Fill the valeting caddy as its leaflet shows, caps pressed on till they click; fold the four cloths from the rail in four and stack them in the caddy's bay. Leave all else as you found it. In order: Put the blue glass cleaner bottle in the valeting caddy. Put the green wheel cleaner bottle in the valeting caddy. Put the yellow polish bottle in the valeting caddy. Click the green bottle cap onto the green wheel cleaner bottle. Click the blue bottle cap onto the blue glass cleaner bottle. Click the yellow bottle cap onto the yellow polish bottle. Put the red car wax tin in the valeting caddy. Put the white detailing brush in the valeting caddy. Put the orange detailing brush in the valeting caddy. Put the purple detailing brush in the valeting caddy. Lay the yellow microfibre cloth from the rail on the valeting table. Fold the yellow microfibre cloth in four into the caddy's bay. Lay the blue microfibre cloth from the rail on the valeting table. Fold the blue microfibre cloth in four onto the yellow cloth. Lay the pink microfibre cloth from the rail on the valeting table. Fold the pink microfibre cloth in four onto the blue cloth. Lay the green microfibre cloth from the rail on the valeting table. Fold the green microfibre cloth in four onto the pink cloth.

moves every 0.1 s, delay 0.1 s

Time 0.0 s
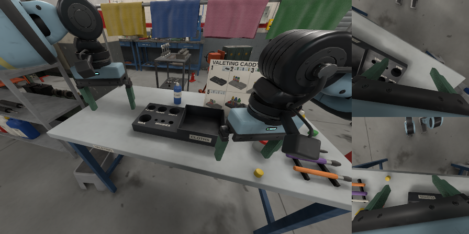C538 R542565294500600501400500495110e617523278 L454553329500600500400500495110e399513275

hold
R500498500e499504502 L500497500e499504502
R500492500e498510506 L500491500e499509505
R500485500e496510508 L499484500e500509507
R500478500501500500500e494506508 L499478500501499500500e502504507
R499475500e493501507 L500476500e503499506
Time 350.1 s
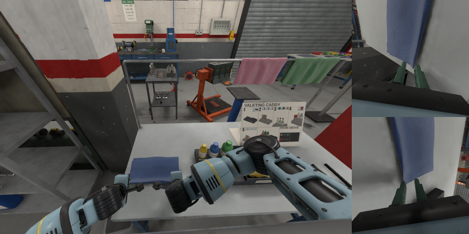C538 R503654321500581558488442580027e573583307 L446655316493581558495558419027e384611241

R502492510489493488500 L507493498488505511500
R502491511489493488500 L507494497488505511500
R503491511490493488504 L506493498488505511504
R503490511490492488500 L506493498488505512500
R503490511490492488500 L507493498488505512500
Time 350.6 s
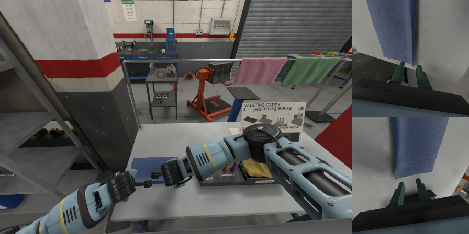C538 R504650327512589543465463586031e570573311 L449651315480589542476537410031e392613253

R503491511490493488500 L507492497488505511500e518499526
R503491510490493488503 L508492497488505510504e516494528
R502491509490493490500 L509493499490505509500e507477540
R502492509492494491500 L508493500491505508500e501463547
R502495509493494492500 L506495500492505508500e502463542
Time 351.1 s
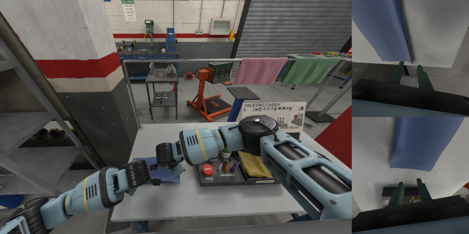C538 R506645332526592529448488585034e564567313 L453647314465590527461512409035e400609269

R500496509492492494500 L510496501492508506500e508473531
R497497510492489497503 L518498502493512503500e513482524
R493499510493488500500 L526500503494515501503e516485521
R490501509493488502500 L531503504495518500500e518486521
R487500509493488502500 L535503505496520500500e521485522
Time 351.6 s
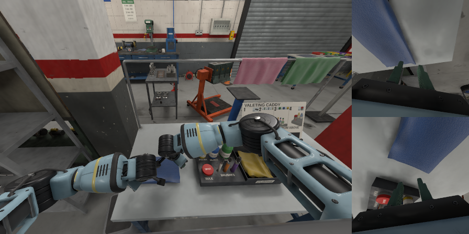C538 R508645338526594523430502571037e564565313 L458646315465591522446500416038e402595284

R485500507492489501503 L536505504496521501500e525487521
R484499507492491501500 L537504504496521502500e528492519
R483499506492492500500 L536504504496520504503
R484501504491493499500 L536505505495519505500
R484500504492492498500 L536504506495519506500
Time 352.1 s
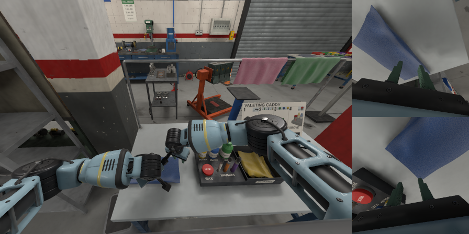C538 R506648344510598516410502544040e569566313 L472647318482595527422503438041e405589290

R484500504493493497500 L536505505494519507500
R483499505493494496504 L536506503494519507503
R483498505492494495500 L536507503494520508500
R483499505491495494500 L537508501494521509500
R482499505491496493500 L538508501495522510500e546495517
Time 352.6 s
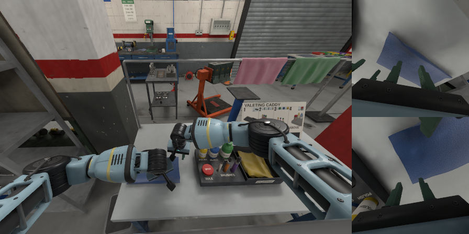C538 R504650349496600507401495512044e571569312 L485648322498597525408508463044e410588293

R482498505490498491500 L539508499495522511500e548494518
R483497504490501489500 L537508497495521512500
R483498503490505487503 L534509494496519513503
R492503500492505485500 L519504501499512514500
R501503502496504491500 L507502501499507509500
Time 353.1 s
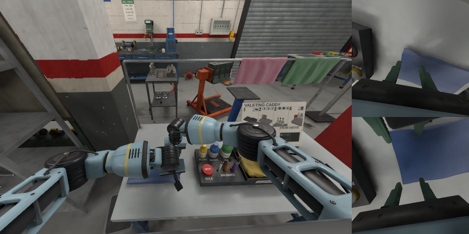C538 R498650351495600495400494492047e563572312 L500650323504598519401506491047e421588297

R502501501
L501500500500501502500
hold
hold
hold
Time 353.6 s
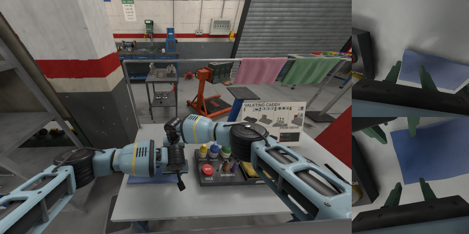C538 R499651352500600493400500495047e557572311 L502651324499598519400500496047e426587298

hold
R500502499 L500502499
R499505498499500500495 L500505499501500500495
R499510496 L499511498
R499514496499500500500 L499515497501500500500
R499515496 L499516497
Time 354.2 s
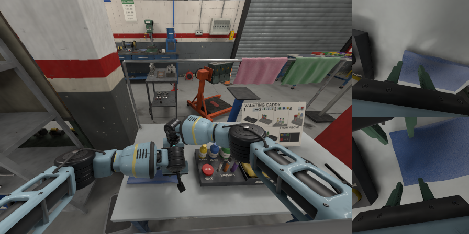C538 R498653351500600492400500496042e556573311 L502653323499598520400500496042e426588298

R499513496 L500514498501500500500
R499512498 L500512499
R500512499 L500512499
R500510500 L500510500
R500508500 L500508500
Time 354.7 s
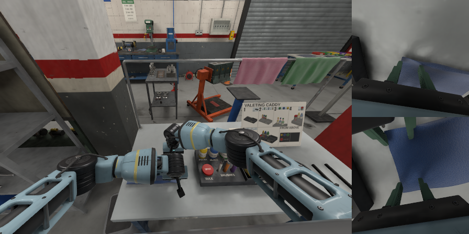C538 R498660350500600492400500496042e554577309 L501660322499598521400500496042e427592296

R500506500 L500506500
R500505500 L500505500
R500504501 L500504500500500500497
R500503500500500500497 L500503500500500500496
L500503500500500500508
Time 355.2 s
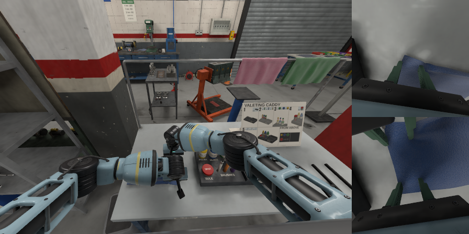C538 R498663350500600492400500496042e553579308 L501663323499598521400500496042e428593295

L499503500
hold
hold
hold
hold
hold
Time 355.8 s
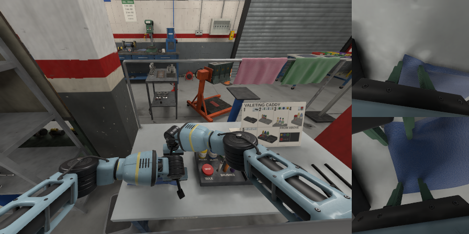C538 R498663350500600492400499496039e553579308 L502663323499598521400500496039e427593295

hold
R501503500499500499495 L499503500499500500494
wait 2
L499502500500500501500
R501503500500500500494 L499502500500500501494
hold
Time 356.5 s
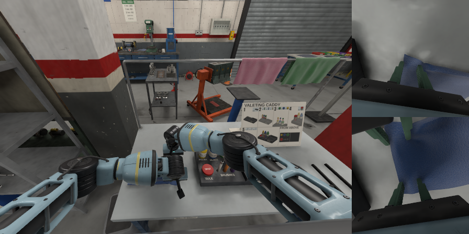C538 R498663350500600491400500496034e552579308 L502663322499598521400500496034e427593295

hold
hold
R502503500500500499494 L499503500500500500494
hold
R501502500500500499497 L499502500500499500497
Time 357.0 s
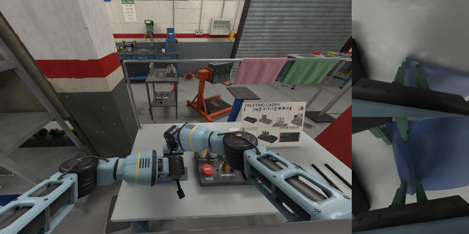C538 R498663350500600492400500495023e552579308 L502663322500598521400500496023e428593295

Le501497502
R501502501499500500496 L498503500499500501495
hold
L499503500
hold
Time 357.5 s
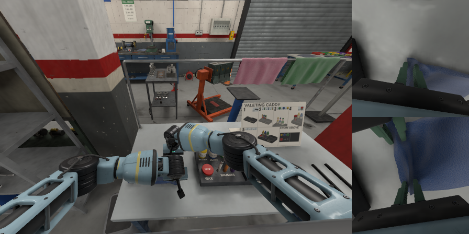C538 R498663350500600491400499495016e552579308 L502663322499598521400500496016e428592296

R501502500500500499494 L499503500500500500494
hold
hold
hold
R502502501500500500497 L498503500500500501497
L498503500500500501497
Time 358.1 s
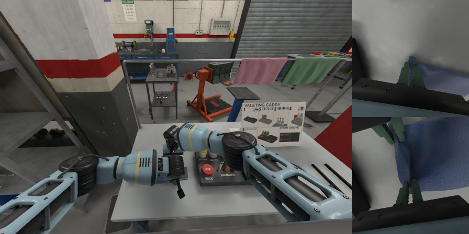C538 R498663350501600491400500495010e552579308 L502663322500598521400501496011e428592296

R501502501500501500497 L499503500499500500497
hold
hold
hold
hold
R501502501500500500504
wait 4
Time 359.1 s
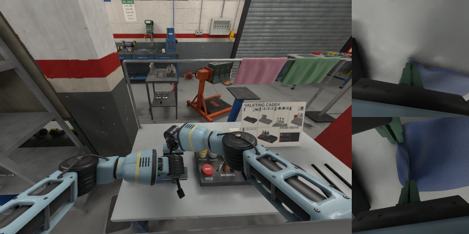C538 R498663350500600491400500496003e552579308 L502663323500598521400500496004e427592296

R501502501501500500510
R501502501501500500507
hold
R501502500500500499497
hold
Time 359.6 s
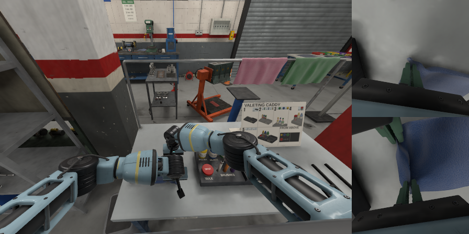C538 R498663350500600492400500496003e552579308 L502663323500598521400500496004e427592296

R501502501500500500506
hold
hold
R500502500500500500509
hold
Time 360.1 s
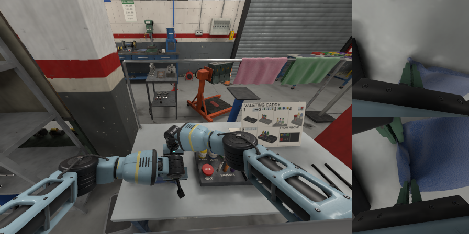C538 R498663350500600492400500495014e552579308 L502663323500598521400500496004e427592296

hold
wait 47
R501502501500500500508
hold
hold
hold
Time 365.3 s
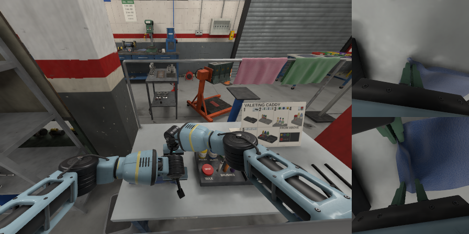C538 R498663350500600492400500495024e553579308 L502663323500598521400500496004e427592296

R500502500500500500508
hold
hold
hold
R500502501500500499508
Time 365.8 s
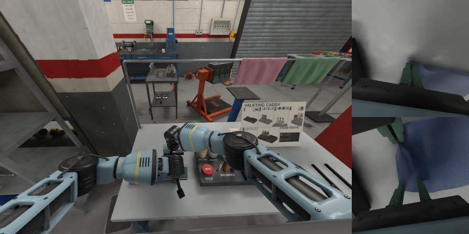C538 R498663350500600492400500495032e553579308 L502663323500598521400500496004e427592296

hold
hold
hold
R501502500500501500508
R503503500
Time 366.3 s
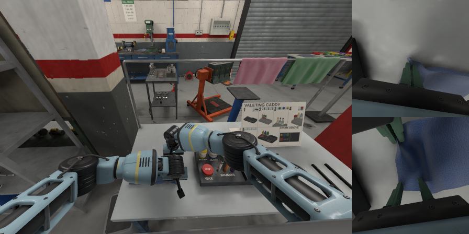C538 R498663350501600492400500495046e552579308 L501663323500598521400500496004e427592296

R505503501500500500508
R506503501500500501500
R505504500499500502506
R505505500499500503500
R504505500
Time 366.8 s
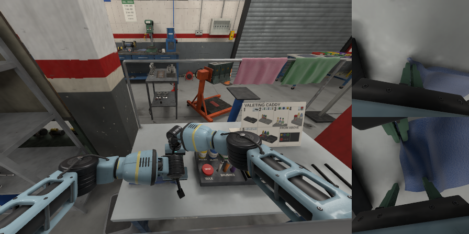C538 R500663350497600491400497495062e556579309 L501663323500598521400500496004e427592296

hold
R503505500500501500500
hold
L499503500500500501500
hold
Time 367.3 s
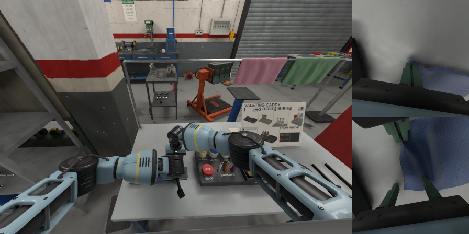C538 R500663350496600492400496495061e557579309 L502663323500598521400501496004e428592296

hold
R501504500499500500495
R499504500
R496504500500500501494
R495504500500500502500
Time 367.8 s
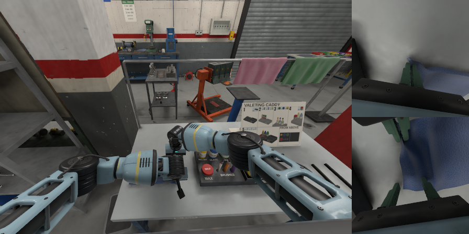C538 R500663350497600491400496496051e556579309 L501663323499598521400500496004e427592296

R494504499500500502494
R493504499
R493504499499499502494
R493504499
R493504499500500503494
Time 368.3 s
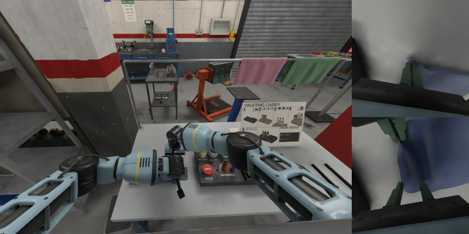C538 R499663350496600491400495496041e555580309 L501663323499598521400500496004e428592296

R492504499500500503500
R493504499499500503494
R492504498
R492504498500499503494
R491503498
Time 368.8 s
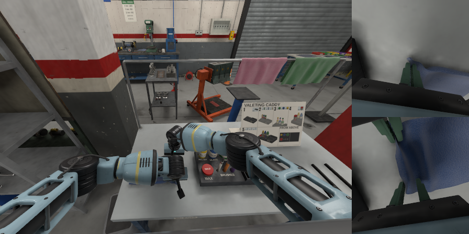C538 R497663350494599491400494496025e555580309 L501663323499598521400500496004e427592296

R492503498499500502494
R492503499499500502500
R494503499500500501494
R493503499
R496503499499500501495
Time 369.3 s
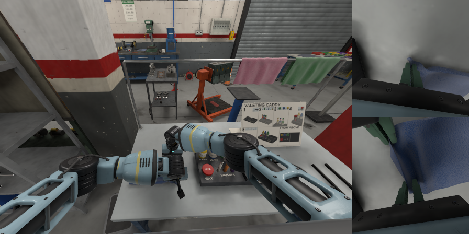C538 R494663350492599492400492496013e553580308 L501663323499598521400500496004e428592296

hold
R501503500500500500497
hold
hold
hold
R501503500499500500497
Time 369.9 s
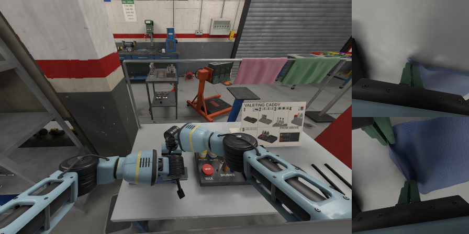C538 R493663350491599491401491495004e552580308 L501663323499598521400500496004e428592296

hold
hold
R501502500500500499504 L499502499
R501500500500500498500 L499500499
R501496500500500497500 L498497500
